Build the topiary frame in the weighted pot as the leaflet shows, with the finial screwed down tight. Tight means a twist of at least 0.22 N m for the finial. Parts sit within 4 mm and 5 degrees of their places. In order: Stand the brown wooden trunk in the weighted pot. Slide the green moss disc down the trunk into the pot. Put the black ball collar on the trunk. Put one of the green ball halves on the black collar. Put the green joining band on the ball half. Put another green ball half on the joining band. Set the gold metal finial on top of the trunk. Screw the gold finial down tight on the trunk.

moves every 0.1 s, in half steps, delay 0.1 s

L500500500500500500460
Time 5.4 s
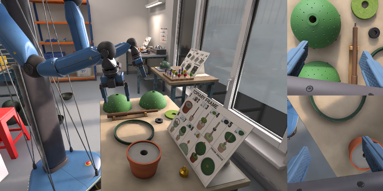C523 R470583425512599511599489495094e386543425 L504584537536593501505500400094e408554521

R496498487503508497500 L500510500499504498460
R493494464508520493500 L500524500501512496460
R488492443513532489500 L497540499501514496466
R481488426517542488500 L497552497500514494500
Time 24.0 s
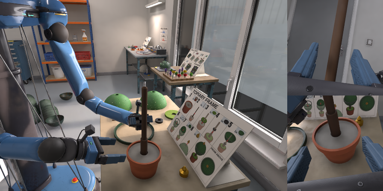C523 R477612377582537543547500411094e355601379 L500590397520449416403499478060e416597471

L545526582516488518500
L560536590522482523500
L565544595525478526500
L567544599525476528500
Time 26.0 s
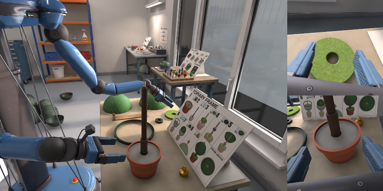C523 R477612377582537543547500411094e355601379 L554630514579560489489495401070e431590496

L503502510503496503500
hold
hold
hold
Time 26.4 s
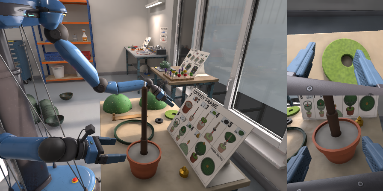C523 R477612377582537543547500411094e355601379 L555631519577563497496499400070e434588496

hold
L499502498
hold
hold
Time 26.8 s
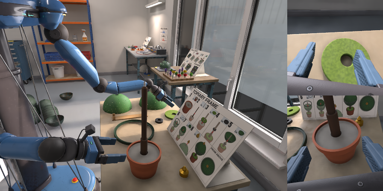C523 R477612377582537543547500411094e355601379 L555632519577563497496499400070e434588496

hold
L508526500
L516550499502500499500
L518554498
L516548499
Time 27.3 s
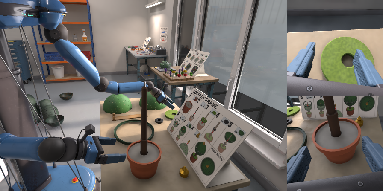C523 R477612377582537543547500411094e355601379 L557637519577563497496500400070e436587497

L512538498
L506526500
L503514501
hold
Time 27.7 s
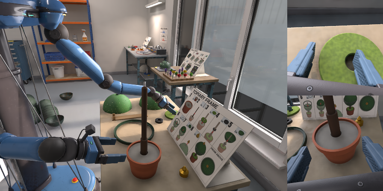C523 R477612377582537543547500411094e355601379 L560646518578563497496500400070e442582498

hold
L500498500500498500460
L500498500500498500460
L499500498500500500460
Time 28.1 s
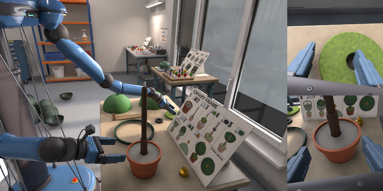C523 R477612377582537543547500411094e355601379 L560647518578563497497500400070e443582498

L499500498500500500460
L500500500500500500460
L498500501500500500490
L498498501500500500490
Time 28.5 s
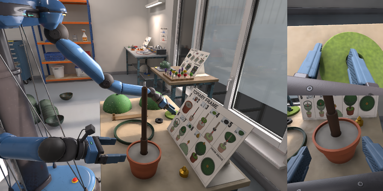C523 R477612377582537543547500411094e355601379 L560647518578563498497500400048e443582498

L500498500500500500490
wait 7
L499498503
hold
hold
